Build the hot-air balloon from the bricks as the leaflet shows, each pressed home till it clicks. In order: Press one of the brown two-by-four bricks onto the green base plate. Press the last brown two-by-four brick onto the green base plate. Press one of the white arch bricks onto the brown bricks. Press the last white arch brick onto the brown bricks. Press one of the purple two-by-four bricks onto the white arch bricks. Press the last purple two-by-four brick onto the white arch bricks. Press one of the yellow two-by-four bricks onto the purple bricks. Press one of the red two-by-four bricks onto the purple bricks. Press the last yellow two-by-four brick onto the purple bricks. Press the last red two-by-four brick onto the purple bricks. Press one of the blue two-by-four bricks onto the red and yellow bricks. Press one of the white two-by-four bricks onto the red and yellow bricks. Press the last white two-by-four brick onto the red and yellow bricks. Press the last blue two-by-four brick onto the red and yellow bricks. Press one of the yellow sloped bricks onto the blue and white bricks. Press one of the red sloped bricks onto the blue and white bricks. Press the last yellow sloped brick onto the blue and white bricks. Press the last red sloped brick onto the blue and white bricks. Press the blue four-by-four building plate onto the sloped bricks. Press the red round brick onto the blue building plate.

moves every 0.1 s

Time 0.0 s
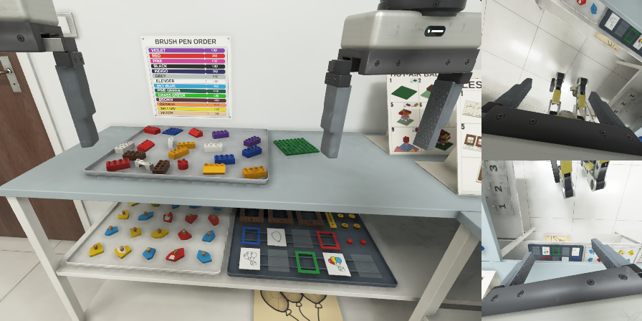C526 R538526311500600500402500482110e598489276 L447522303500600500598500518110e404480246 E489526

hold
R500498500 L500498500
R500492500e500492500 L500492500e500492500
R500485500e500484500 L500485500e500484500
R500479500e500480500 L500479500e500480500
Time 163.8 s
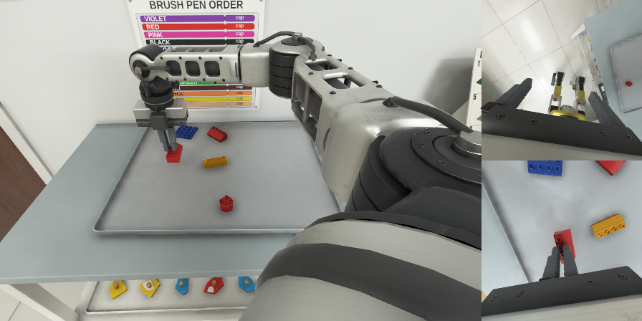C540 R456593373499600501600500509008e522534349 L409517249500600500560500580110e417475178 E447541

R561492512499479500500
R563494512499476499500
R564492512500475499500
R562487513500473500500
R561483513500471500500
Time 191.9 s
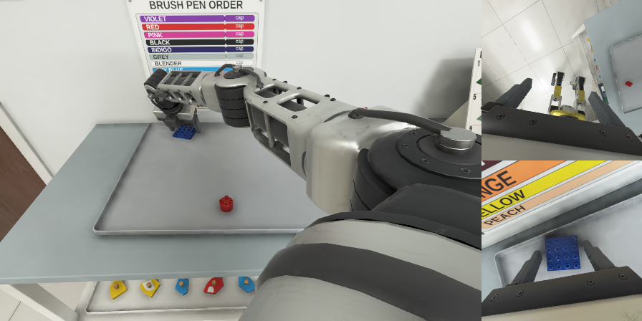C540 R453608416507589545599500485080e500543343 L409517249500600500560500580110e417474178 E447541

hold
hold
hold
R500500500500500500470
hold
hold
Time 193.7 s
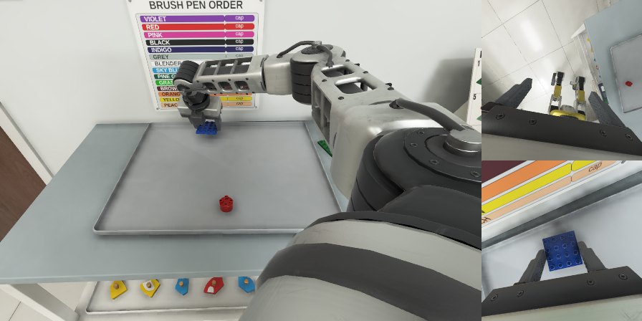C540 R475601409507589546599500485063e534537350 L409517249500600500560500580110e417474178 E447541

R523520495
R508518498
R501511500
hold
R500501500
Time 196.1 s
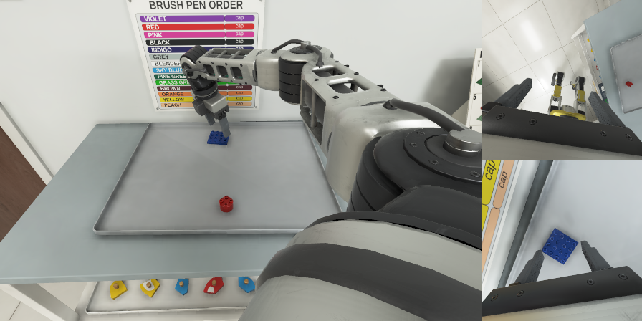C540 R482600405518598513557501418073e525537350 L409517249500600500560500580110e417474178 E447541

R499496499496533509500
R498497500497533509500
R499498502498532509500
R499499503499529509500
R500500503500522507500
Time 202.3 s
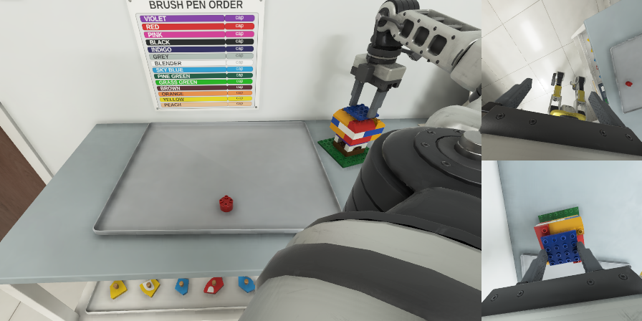C540 R580577393500600500534500406057e589531321 L409517249500600500560500580110e417474178 E447541

R501501500500501500500
R501502500
R501505500
R500509500
R500513500
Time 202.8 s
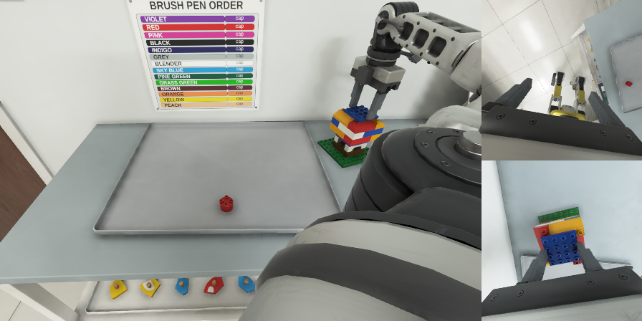C540 R581578393500600501533501406057e590531322 L409517249500600500560500580110e417474179 E447541

R500519500
R500523500
R500525500
R500526500
R501504503499500500500
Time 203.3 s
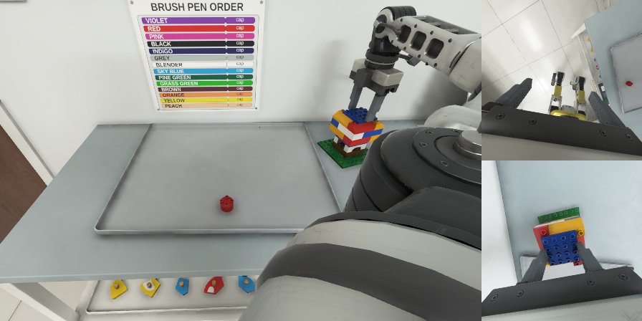C540 R581579394501600501533500406057e590531323 L409518249500600501560499580110e417474179 E447541

R501505504
R501505502
hold
hold
hold
R500502500
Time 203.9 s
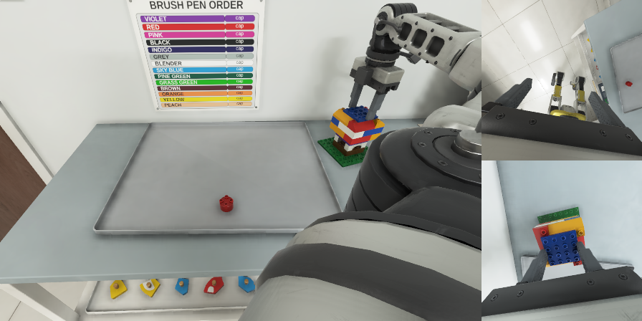C540 R581579394500600501533501406057e589530322 L409517249500600500560500580110e417474178 E447541

R501500500
R501499500
hold
hold
L500501500
R499499500500500500510
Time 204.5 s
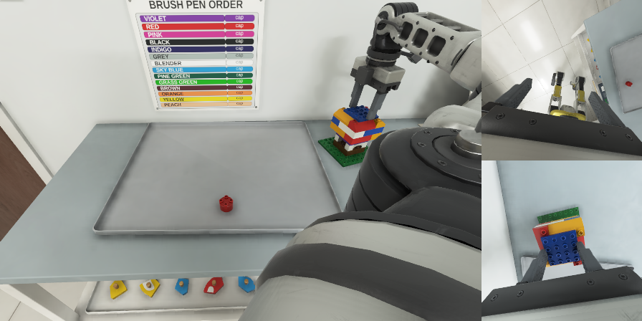C540 R581579393500600501533500406057e589530322 L409517249500600500560500580110e417474178 E447541

R499499500500500500505
hold
hold
L500500500
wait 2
R495492497500499500500
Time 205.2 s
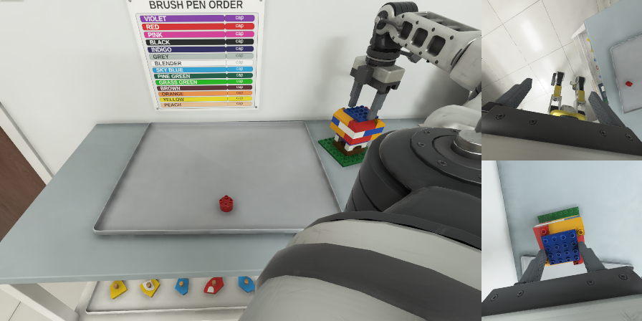C540 R580578393500600501534500406062e589530322 L409517249500600500560500580110e417474178 E447541

R486485491500498500500
R469487481500497500500
R454494472500495500500e509502488
R447500467500494500500e507504491
R445505465500493501500e504503494
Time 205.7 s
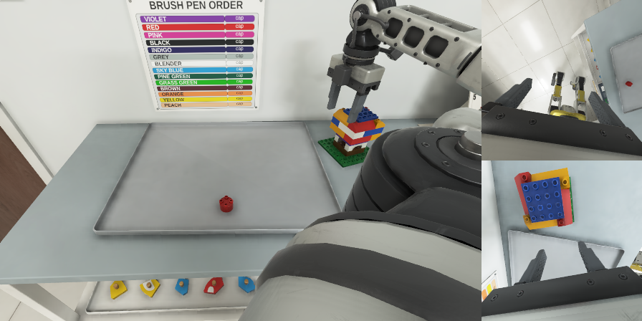C540 R559574380501600502542501409062e592531317 L409517249500600500560500580110e417474178 E447541

R444512465499491501500e501501499
R445519466499491500500e497501505
R446525467499491500500
R447528468499490501500
R447529468499490501500
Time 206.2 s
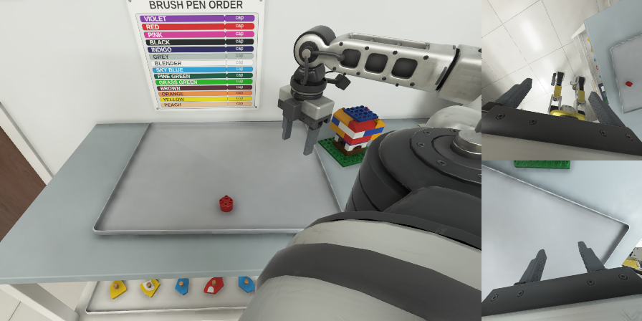C540 R530586362500600501557500418062e590530320 L409517249500600500560500580110e417474178 E447541

R447529468500491501500
R447527467500491501500
R447523467499492500500
R447516468499493500500
R450511469500494501500
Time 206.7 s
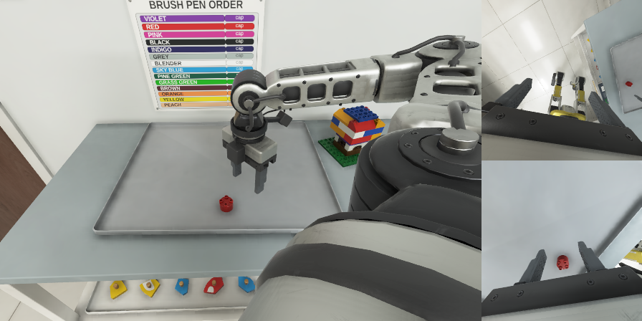C540 R500598344500600500569500428062e574532336 L409517249500600500560500580110e417474178 E447541

R462509476500496501500
R475509484e474503515
R488506492500499500500
hold
R500500500
hold
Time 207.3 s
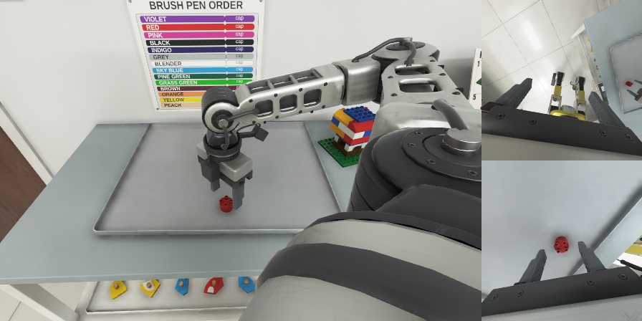C540 R491601338500600501571500430062e562534343 L409518249500600500560500580110e417474178 E447541

R500500501500500500468
R500502501
R500504500
R500506500
R500506500
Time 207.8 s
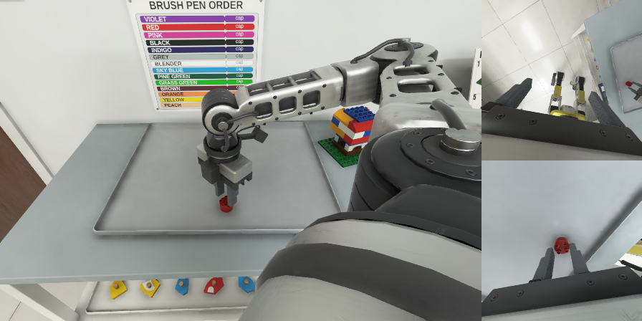C540 R491603338500600501571500430030e561534343 L409518249500600500560500580110e417474178 E447541

R500506500
R500507500
hold
hold
hold
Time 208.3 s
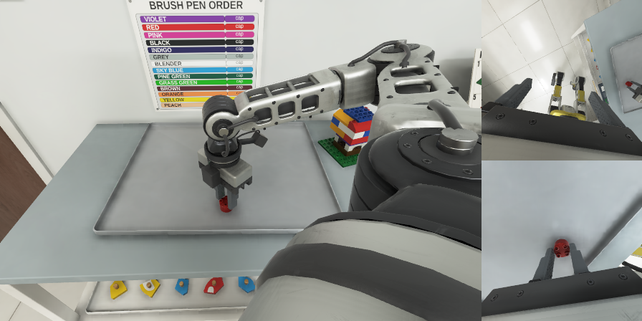C540 R491605338500600501571500430030e561535343 L409518249500600500560500580110e417474178 E447541

R500500500500500501482
hold
hold
hold
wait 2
R500495500
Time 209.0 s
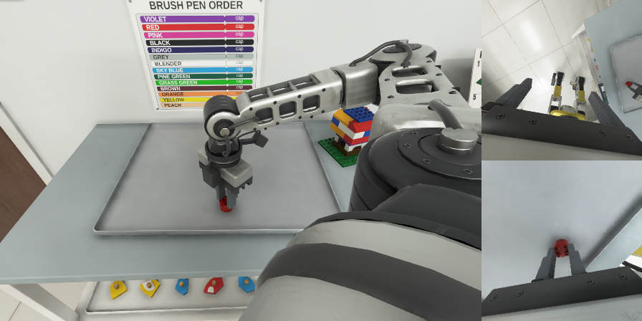C540 R491605338499600501571501430024e562535343 L409518249500600500560500580110e417474178 E447541

R502485501
R511476507500502500500
R527473516500504499500
R540478525499505499500
R548488530499506500500
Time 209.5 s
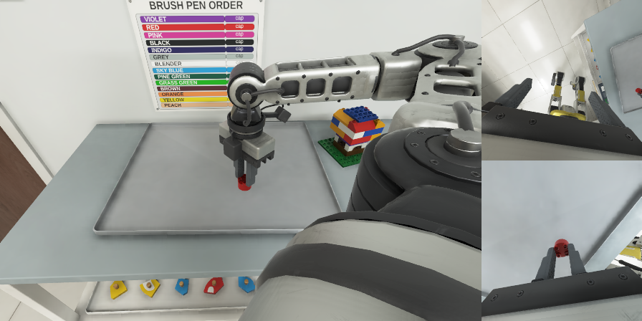C540 R504593346499600500567500425024e573532337 L409518249500600500560500580110e417474178 E447541

R552490532500507500500
R552485531501507500500e532499470
R549478530501508499500e525503474
R546472528500509499500e518503479
R545468528500509500500e514502484
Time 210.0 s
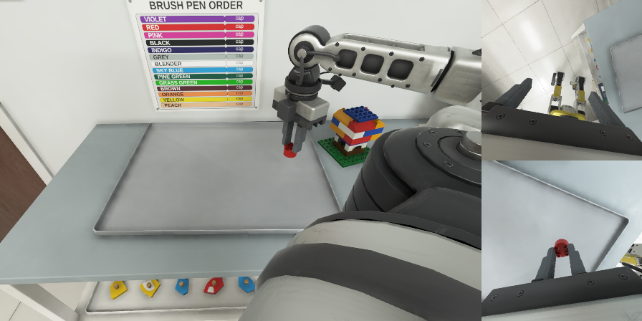C540 R531582363499600500554501416024e589532321 L409518249500600500560500580110e417475178 E447541

R545467528500508500500
R546470528500508499500
R548476529500509499500
R550485531500508499500
R552494532501507499500
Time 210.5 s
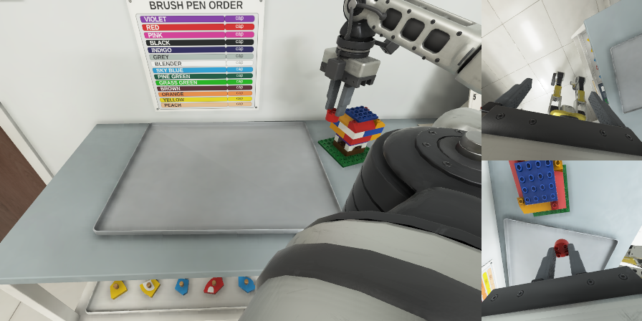C540 R558569379499600500541500409024e592530317 L409517249500600500560500580110e417474178 E447541

R551499532501507499500
R549501532501506499500
R541504526500504499500
R529508519
R516508511501501499500
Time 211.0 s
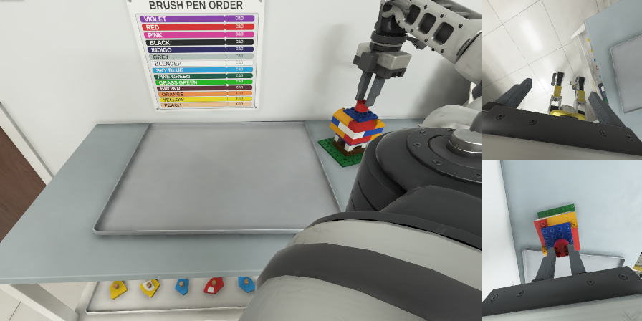C540 R580571392499600500534500406024e589529321 L409517249500600500560500580110e417474178 E447541

R505504505
hold
hold
R501503503500501500508
R502505504
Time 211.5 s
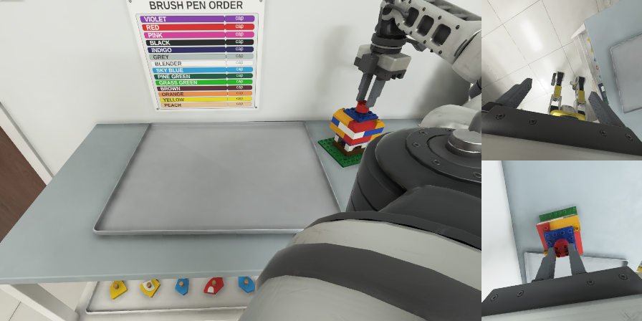C540 R581572393500600500532500405024e589529322 L409517249500600500560500580110e417474178 E447541

R501503503
R500501501
R500500500500500500508
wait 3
R500501499
R500502499500499500500
R500505499
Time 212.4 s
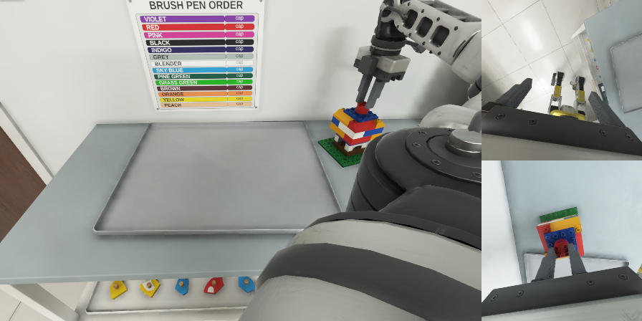C540 R581573393500600500533500406025e588529322 L409517249500600500560500580110e417474178 E447541

R500508500
R500512500
R500515500
R500515500
R500513500
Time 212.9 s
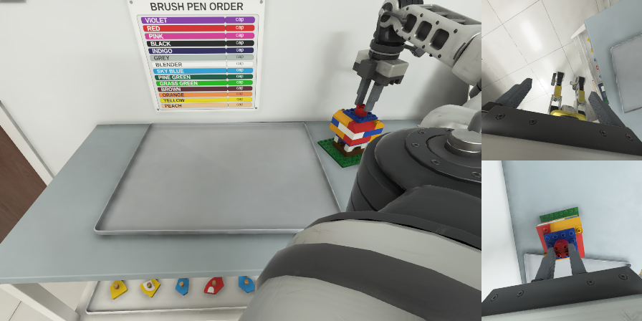C540 R581574394500600502533502406025e589529323 L409518249500600500560500580110e417475179 E447541

R500507500
R500501500
R500499500
hold
hold
hold
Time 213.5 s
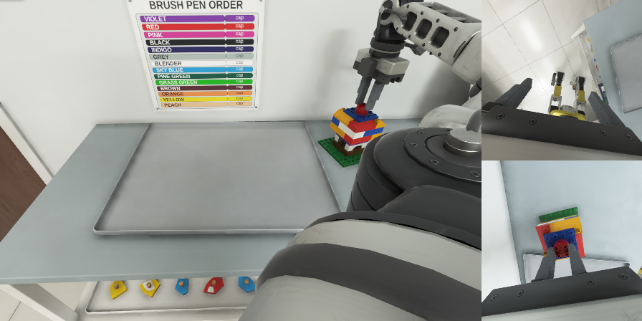C540 R581574393500600500533500406025e589528322 L409517249500600500560500580110e417474178 E447541

R500499500500500500510
R500499500500500500505
hold
hold
hold
hold
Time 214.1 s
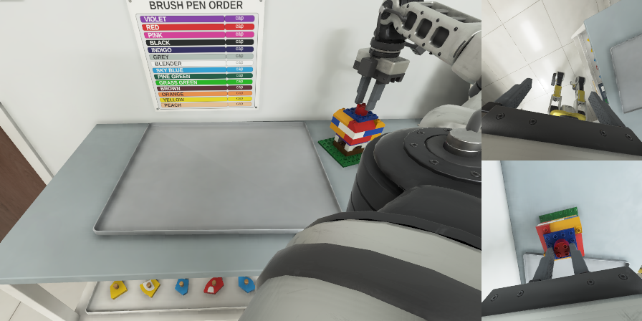C540 R581574393500600500533500406030e589528322 L409517249500600500560500580110e417474178 E447541

R498493496500500500540
R495484489500500500540
R490477474500500500540
R484472460500500500517e519488470
R481468454e518474465
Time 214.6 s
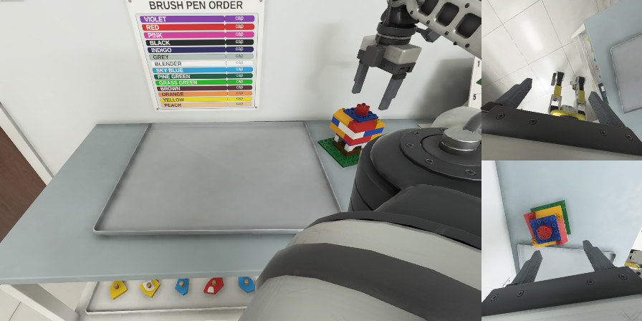C540 R576563380500600501533501406080e594526314 L409518249500600500560500580110e417474178 E447541

R481468455e513465465
R484477464e507468471
R488488474e504478478
R493496486e502490488
R498499495
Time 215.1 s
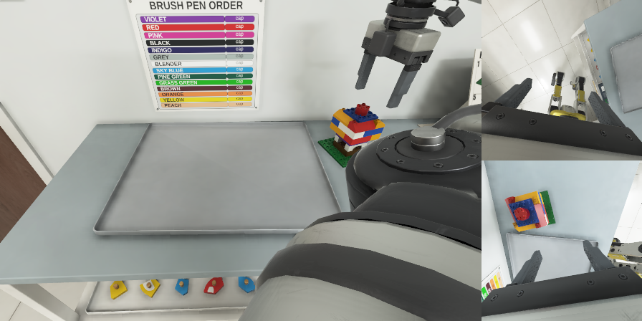C540 R569554366500600501533501406080e598512301 L409518249500600500560500580110e417474178 E447541

hold
hold
hold
hold
hold
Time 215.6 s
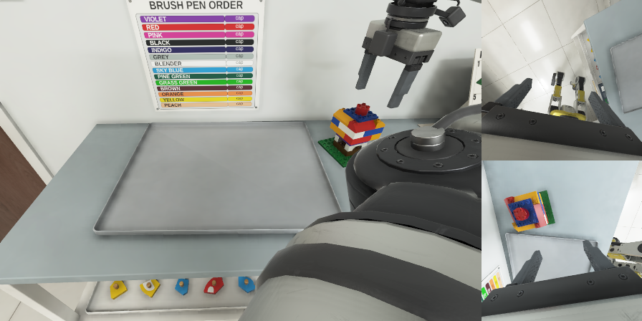C540 R569554366500600500533500406080e598512301 L409517249500600500560500580110e417474178 E447541

hold
hold
hold
hold
hold
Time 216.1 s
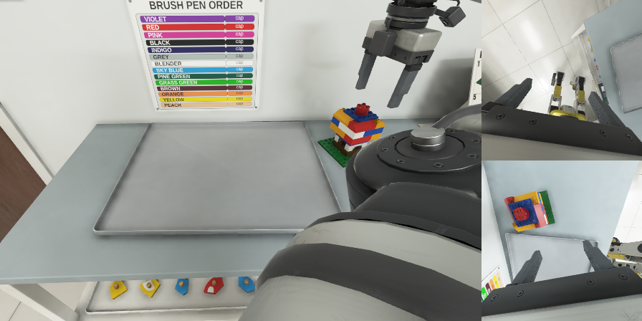C540 R569554366500600500533500406080e598512301 L409517249500600500560500580110e417474178 E447541

done
